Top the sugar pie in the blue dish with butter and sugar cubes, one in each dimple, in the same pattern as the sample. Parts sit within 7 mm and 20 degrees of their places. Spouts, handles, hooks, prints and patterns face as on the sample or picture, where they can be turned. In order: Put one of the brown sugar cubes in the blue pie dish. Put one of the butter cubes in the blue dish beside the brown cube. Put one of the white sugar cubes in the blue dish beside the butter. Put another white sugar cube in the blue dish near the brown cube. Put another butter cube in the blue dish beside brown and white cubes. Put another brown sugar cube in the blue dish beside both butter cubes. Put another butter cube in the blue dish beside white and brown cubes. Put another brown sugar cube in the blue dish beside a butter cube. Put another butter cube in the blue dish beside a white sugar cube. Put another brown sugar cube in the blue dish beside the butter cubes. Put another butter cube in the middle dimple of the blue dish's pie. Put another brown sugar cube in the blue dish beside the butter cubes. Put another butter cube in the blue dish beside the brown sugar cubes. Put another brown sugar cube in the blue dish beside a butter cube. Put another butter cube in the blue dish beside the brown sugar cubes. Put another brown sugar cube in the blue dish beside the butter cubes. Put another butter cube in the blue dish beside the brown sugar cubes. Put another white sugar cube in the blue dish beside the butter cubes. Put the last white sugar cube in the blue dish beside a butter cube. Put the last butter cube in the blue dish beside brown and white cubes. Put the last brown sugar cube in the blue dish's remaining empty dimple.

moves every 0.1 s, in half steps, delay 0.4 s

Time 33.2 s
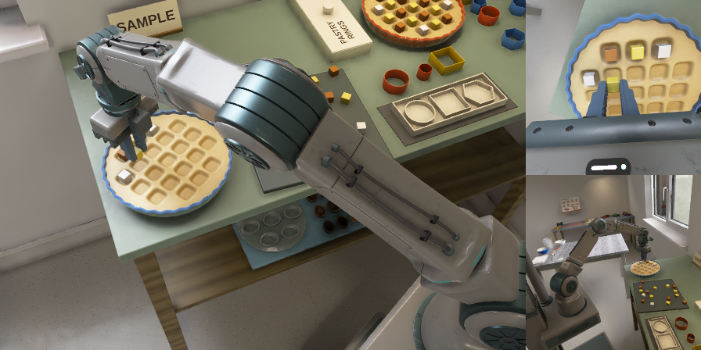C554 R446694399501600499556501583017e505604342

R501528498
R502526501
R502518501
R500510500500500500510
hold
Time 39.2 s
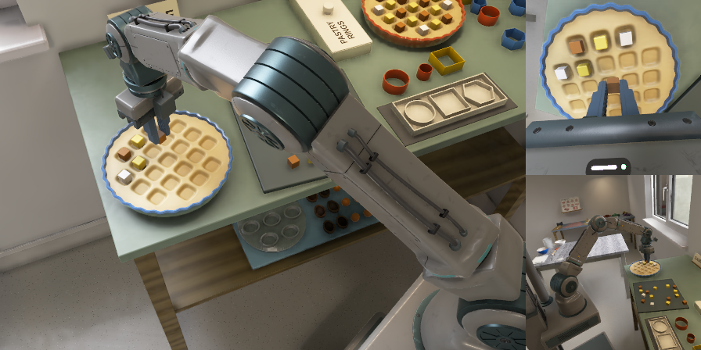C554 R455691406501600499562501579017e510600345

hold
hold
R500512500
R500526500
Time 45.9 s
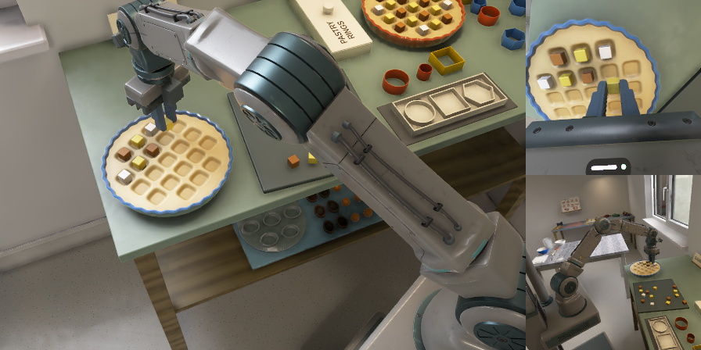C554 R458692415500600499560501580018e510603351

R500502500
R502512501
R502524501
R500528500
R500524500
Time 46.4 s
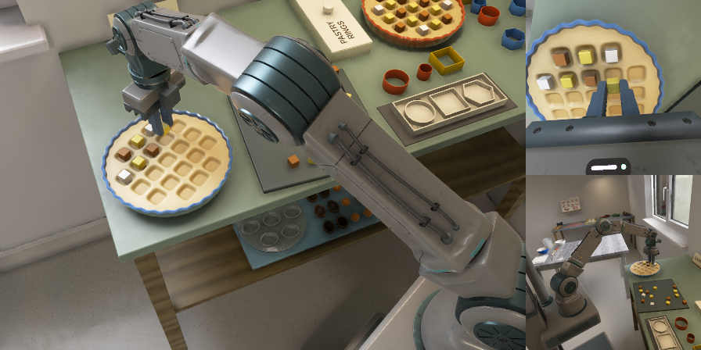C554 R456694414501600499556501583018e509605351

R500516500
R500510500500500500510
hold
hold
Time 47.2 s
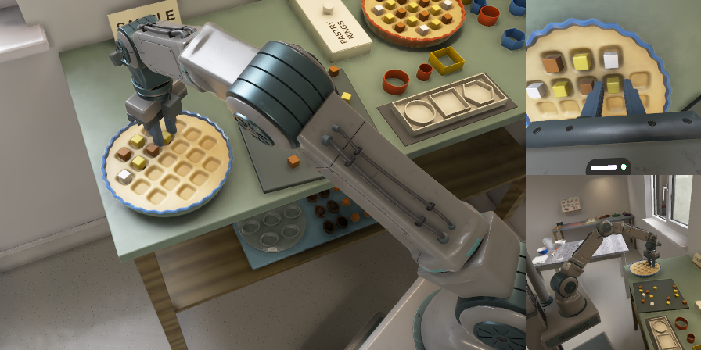C554 R456701414501600499556501583028e508607352

R504472502
R515462510500498500500
R530460521500496500500e516478500
R550466537
R570478548500496500500
R584488560500496500500
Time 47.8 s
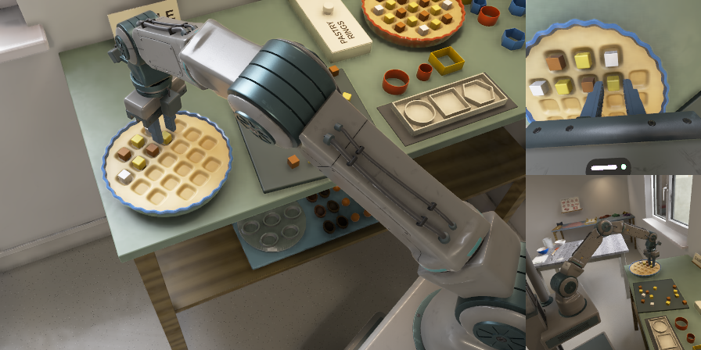C554 R457698414500600499556501583028e508606352

R592492565500496500500
R593496567500494500500
R596498566500494500500
R594502565500496500500e533500539
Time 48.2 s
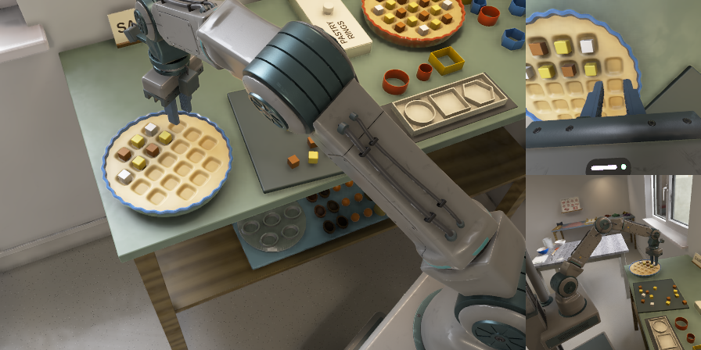C554 R467691421500600499554501584028e513601354

R592506565500496500500e531506540
R584510560501496498500
R574512552501496498500
R557518541500496500500
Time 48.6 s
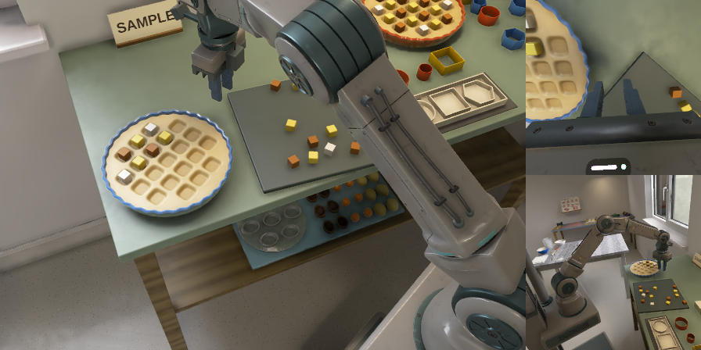C554 R486690436500600499551501586028e522598363

R541520529500496500500
R524520518500496500500
R511516508
R503510504
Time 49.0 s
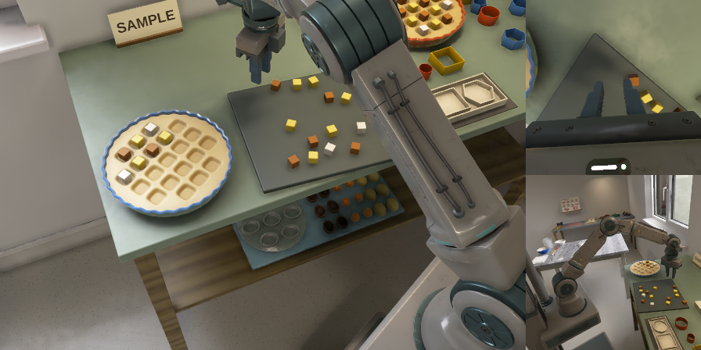C554 R504692448500600499548501588028e529599371

hold
R500500500
hold
R500502500500498500500
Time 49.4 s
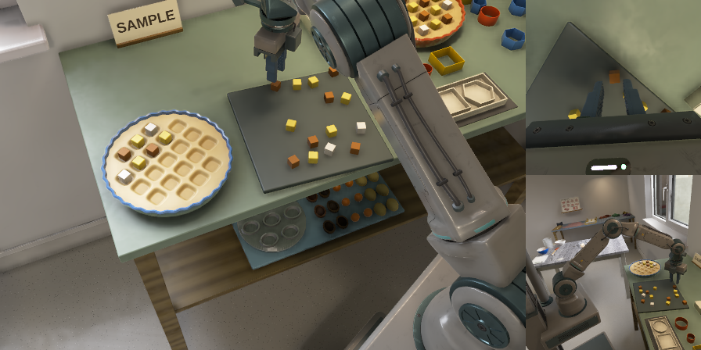C554 R511696453500600499546501589028e531602375

R500514500
R500528500
R500532500
R500528500502498501497
R500518500
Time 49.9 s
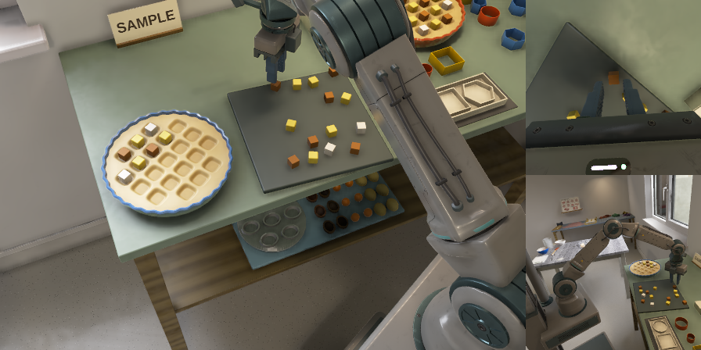C554 R511696453500600499545501589028e531602376

R500510500500500500497
hold
R502500501500500500497
hold
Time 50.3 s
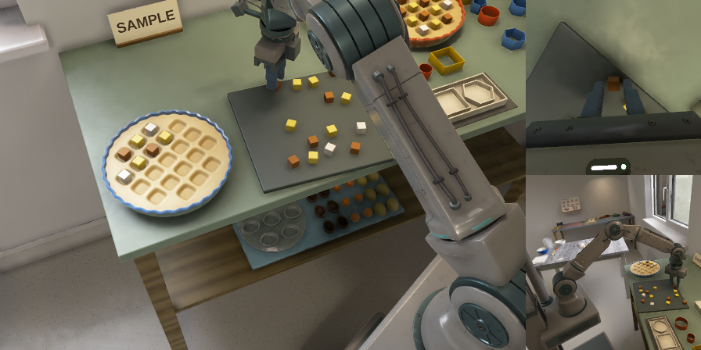C554 R511702453500600499545501590025e530604377

R500500500500500500497
hold
hold
R500486500
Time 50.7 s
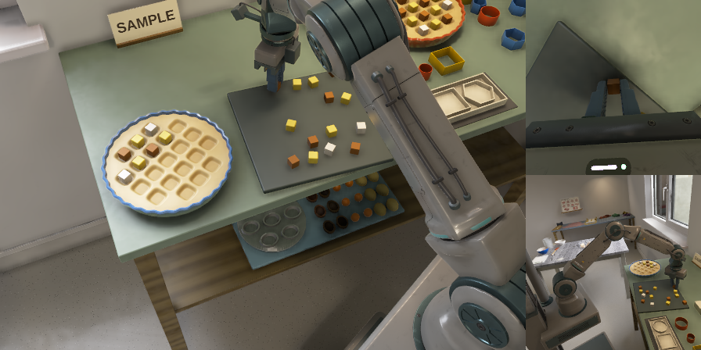C554 R511704453500600499544501590019e530605377

R498470499
R492452493500502500500
R480444487500504500500
R453448470500504500500
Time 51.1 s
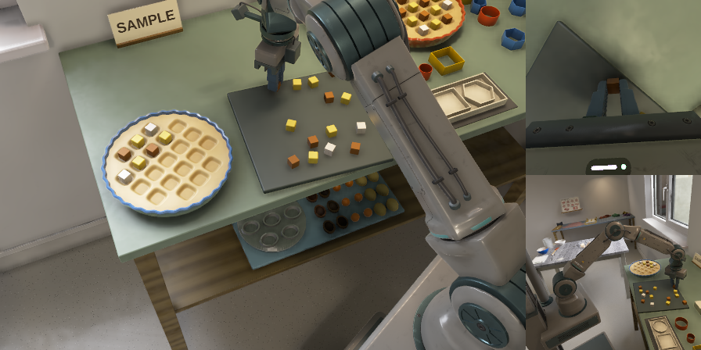C554 R511704453500600499544501590017e530605377

R424460451500504500500e467486457
R407476442500506500500
R401488439500506500500
R403496440500506500500
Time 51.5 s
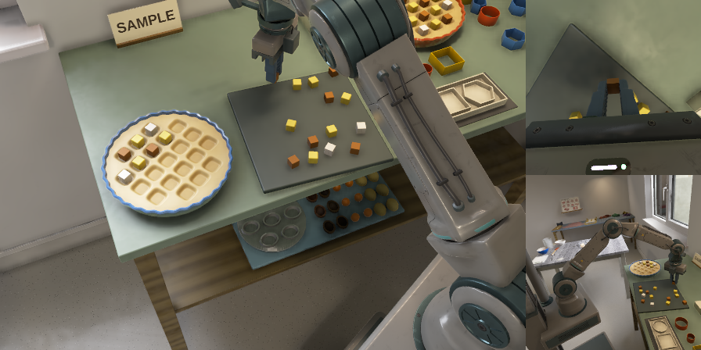C554 R509695452500600499546501589017e531601374

R404500438500506500500
R406506439500506500500
R412510445500506500500
R427516455497506501500
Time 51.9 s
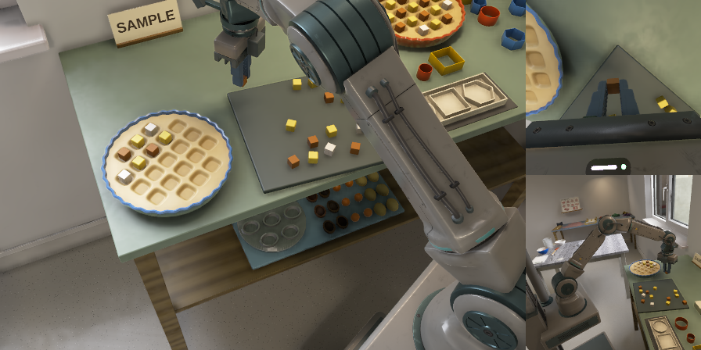C554 R490689440500600499549501587017e523599365

R444518465499504502500
R466520479500504500500
R482518488500504500500
R495512497
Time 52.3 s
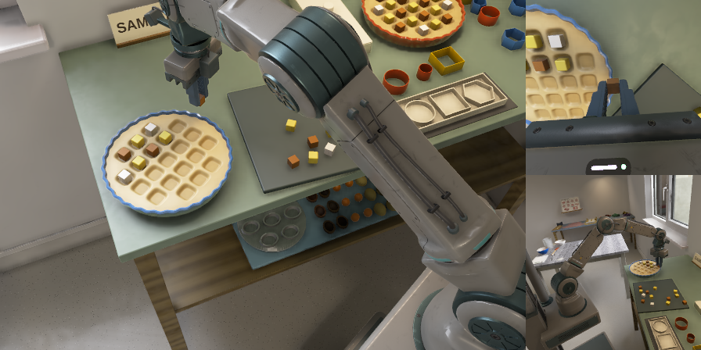C554 R471690428500600500553500585017e515601358

R500504500
hold
hold
R500512500
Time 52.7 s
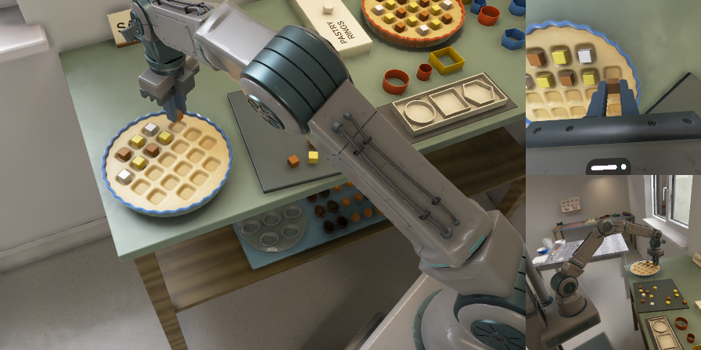C554 R462694422501600499556500583017e511605356

R500524500e489512499
R500530500
R500526500
R500516500
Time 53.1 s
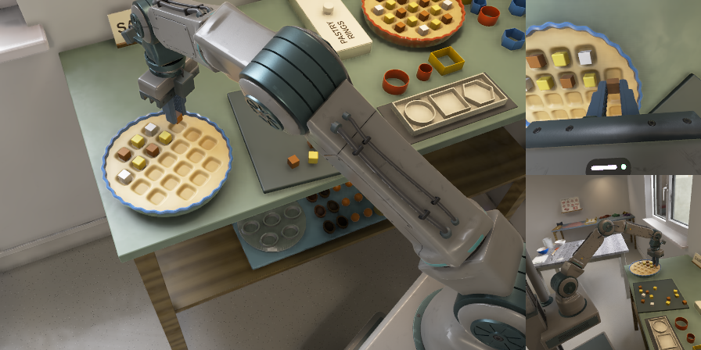C554 R462695422500600499556501583017e511605356

R500508500500500500510
hold
hold
hold
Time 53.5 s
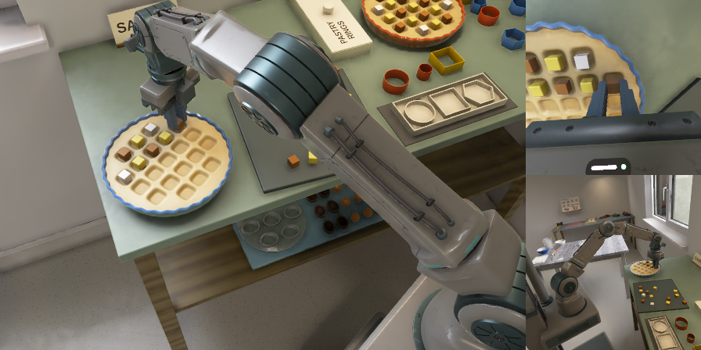C554 R462700422500600499556501583017e509608356

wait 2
R500486500
R504472502
R516460509500494500500
R534458517500486500500
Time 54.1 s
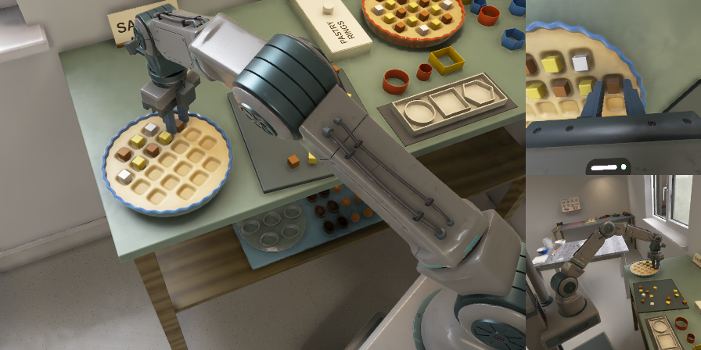C554 R462701422500600499556501583027e509608357

R559466530500480500500
R580476542500478500500
R594486549500478500500
R599492552500478500500
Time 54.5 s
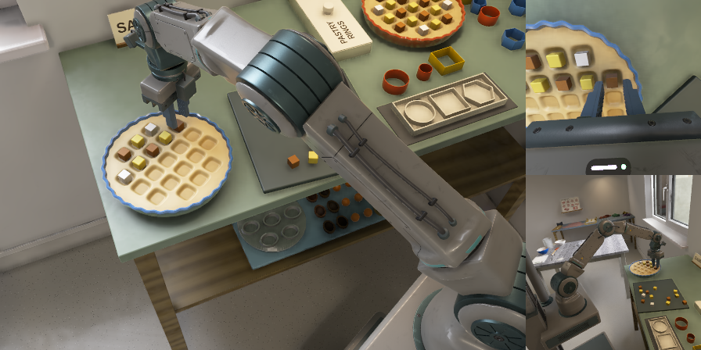C554 R463696423500600499555501584027e511606356

R602496551500478500500e542482528
R603498554500476500500
R603500554501476498500
R602504551501478498500
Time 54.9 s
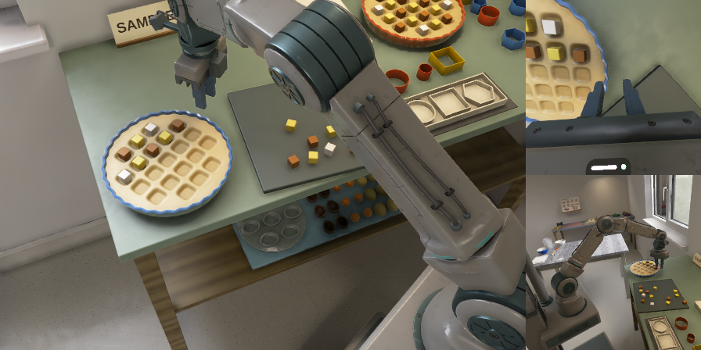C554 R479690431500600499541501591027e519599360

R593508547500478500500
R582512543500476500500
R565518536500476500500
R548522524500478500500
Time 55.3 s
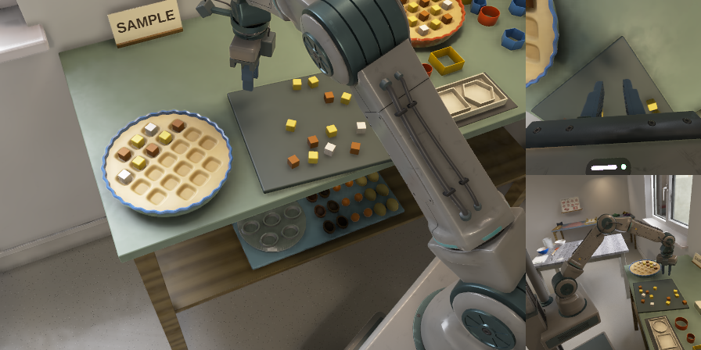C554 R500690442500600499524501597027e529595367

R529520514500482500500
R514518508501488498500
R505512503501494498500
R500504500500498500500
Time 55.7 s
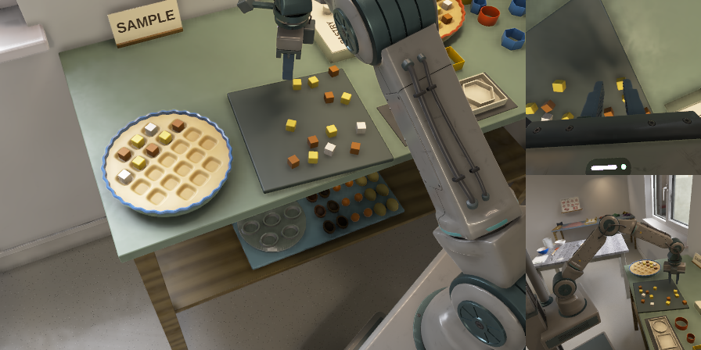C554 R518693451500600499507501600027e538596375

hold
hold
R500514500500498500500
R500528500500496500500
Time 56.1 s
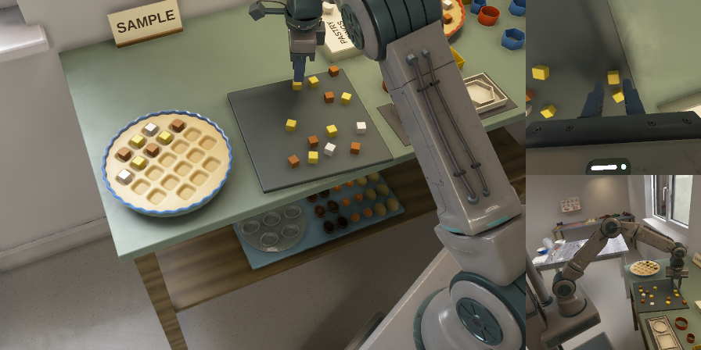C554 R522696453500600499498501600027e540597378

R500534500
R499526502500500500497
R500518500500500500496
hold
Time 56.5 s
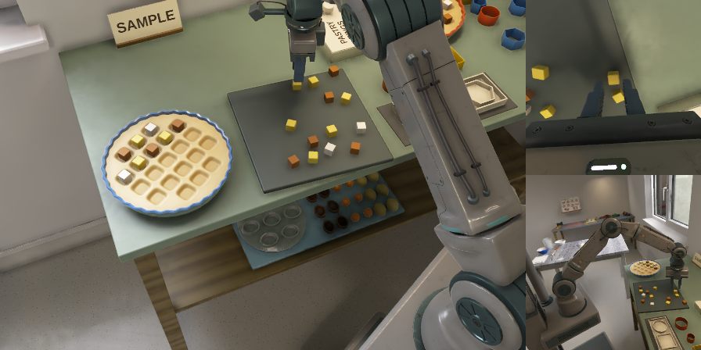C554 R522697453500600499497501600027e540597378

R500502500500500500497
hold
R500500500500500500497
hold
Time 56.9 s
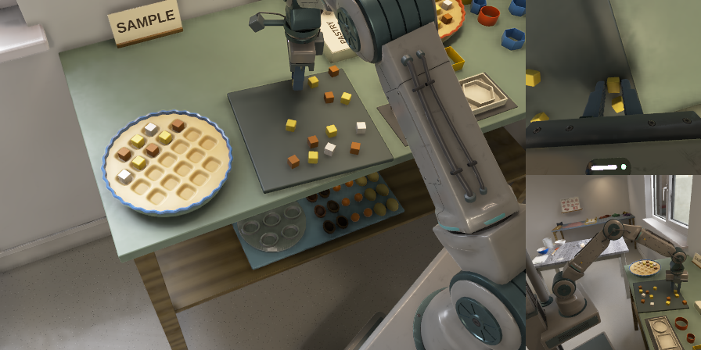C554 R522703453500600499495501600023e539600380

hold
hold
R500484500
R496468498e496486486
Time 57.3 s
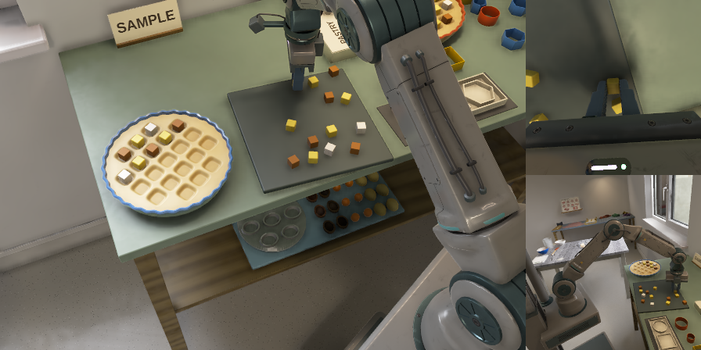C554 R522703453500600499495501600018e539600380

R486452488502506501500
R472446473500512500500
R449452451500516500500
R429466434500516500500
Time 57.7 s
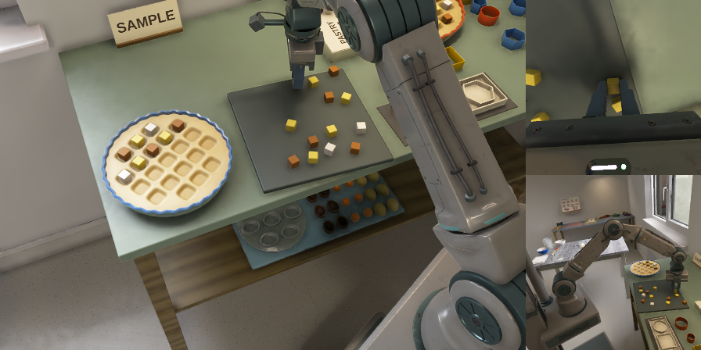C554 R522701453500600499495501600018e539600380

R417480422500518500500
R415488421498518499500
R415492421498518499500e462490445
R414494423500520500500e462494445
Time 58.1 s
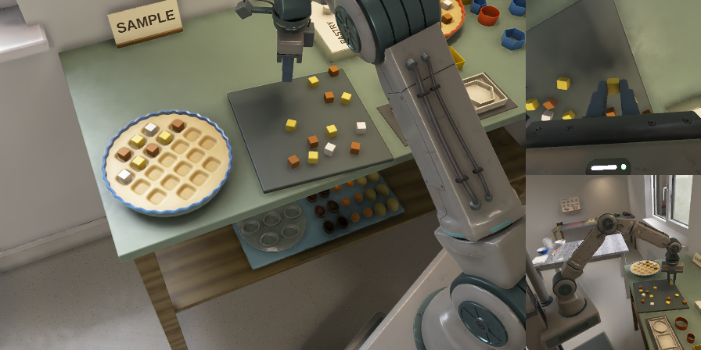C554 R514691446500600499505501600018e537594372

R414498420500520500500e464496448
R415498421499518502500e467498452
R414500423499518502500
R415502421500518500500
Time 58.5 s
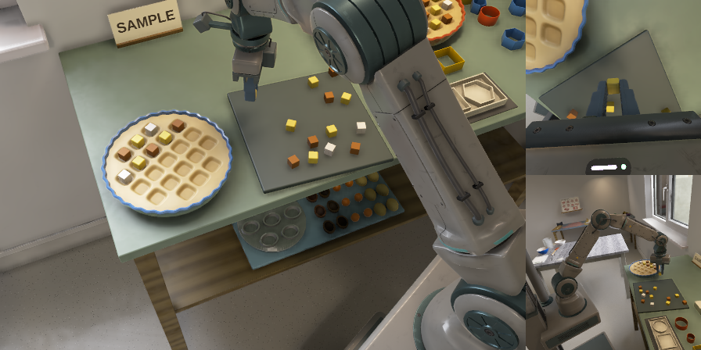C554 R496689429500600499518501598018e530589360

R415504421498518499500
R415504421497518501500
R414506423499518502500
R416510424500518500500
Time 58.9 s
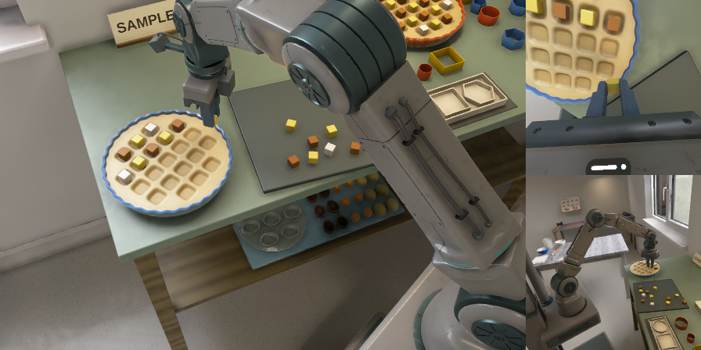C554 R478688412500600500532500595018e522589349

R429514434500518500500
R444518449500518500500e468524467
R464516466499516502500
R481518480499510502500
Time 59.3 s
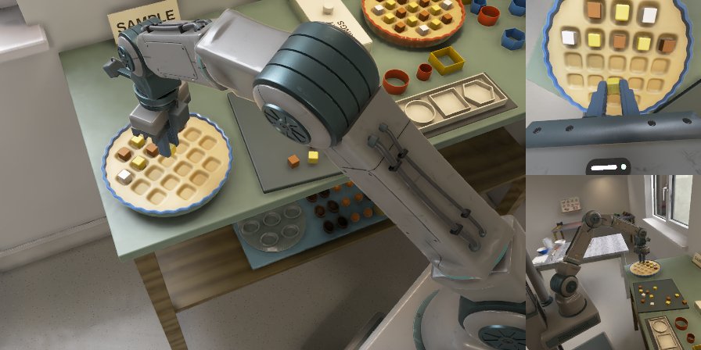C554 R459689396500600499544501590018e515591340

R492510493
R498504499500502500500
hold
hold
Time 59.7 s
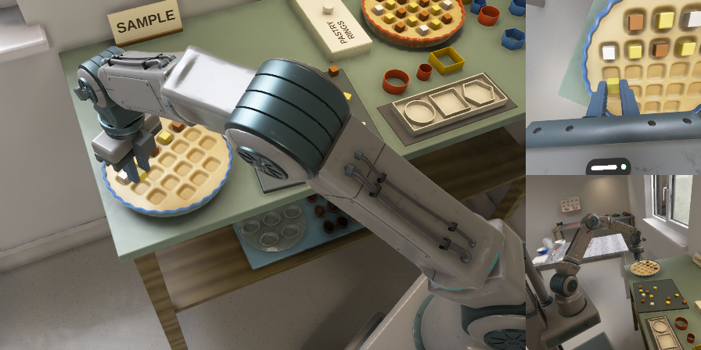C554 R449693386500600499555501583018e509596334

hold
hold
R500512500
R502526501
R502530501
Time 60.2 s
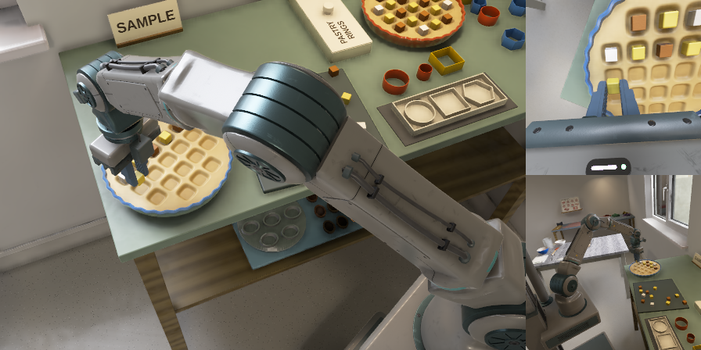C554 R448694385500600499556501583018e508597333

R500524500
R500516500
R500510500500500500510
hold
hold
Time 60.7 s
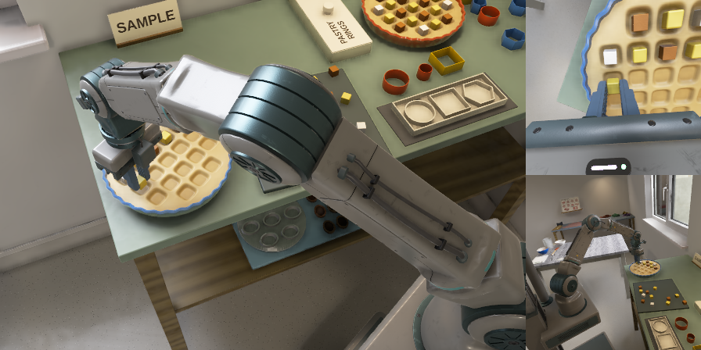C554 R448698386500600499556501583018e507599334

hold
hold
hold
R500484500
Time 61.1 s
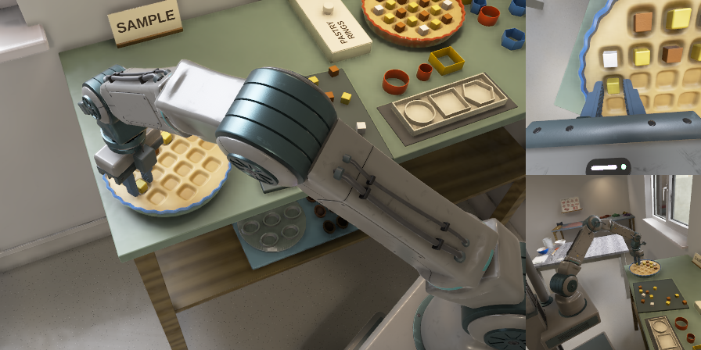C554 R448701386500600499556501583028e506600334

R504468502
R523460508500506500500
R546462516500512500500
R572470526500516500500
R594480533501520498500
R605488537501522498500
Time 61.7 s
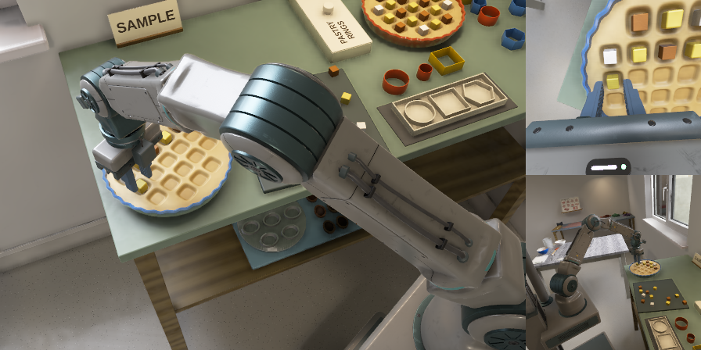C554 R449696386500600499557501582028e507598334

R607492538500520500500e542464507
R609494539500520500500e539470508
R609496539498522499500
R610500537498522499500
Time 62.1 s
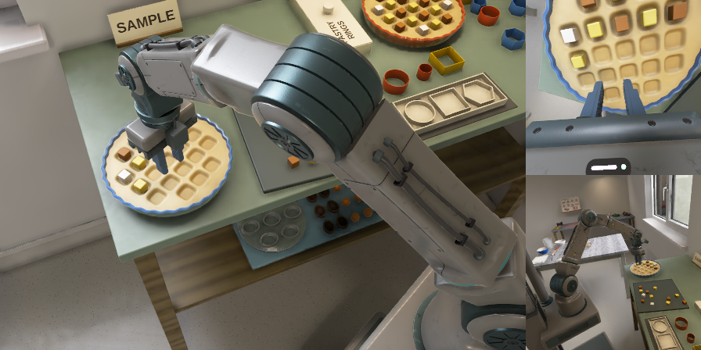C554 R466691392500600500567500574028e515590334

R610502537500520500500
R610504537501520498500
R609504539501522498500
R602508535500522500500
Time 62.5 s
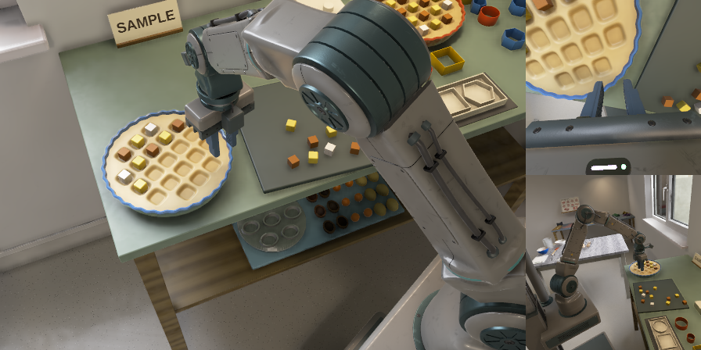C554 R489690400500600499578501563028e524582336

R592512532500520500500
R577516526499520497500e505504523
R557520520499520497500e498508520
R534520512500516500500e496508516
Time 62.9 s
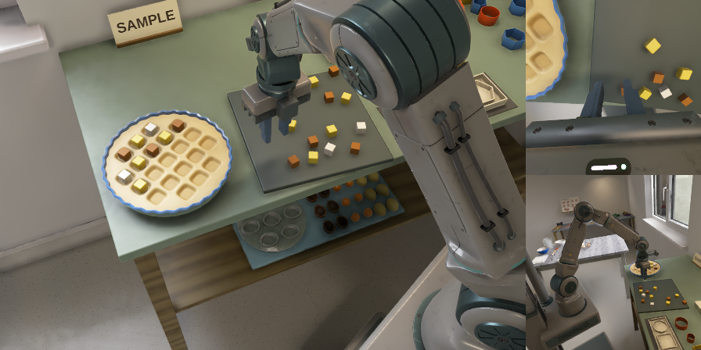C554 R512691408500600499587501550028e532578341

R518518508500512500500
R507510504
hold
R500500500
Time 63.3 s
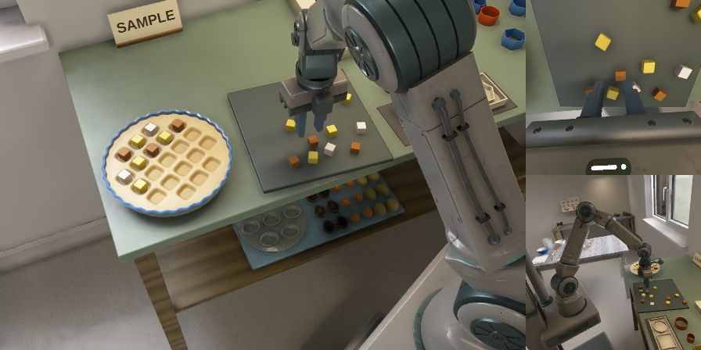C554 R527694413500600499593500536028e535578346

hold
hold
hold
R500514500
R500528500
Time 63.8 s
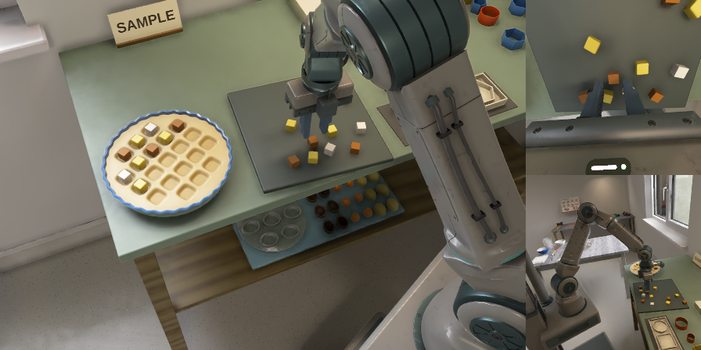C554 R528696414500600499594500533028e534580348

R502532501
R502528501500500500497
R500518500500498500496
R500510500
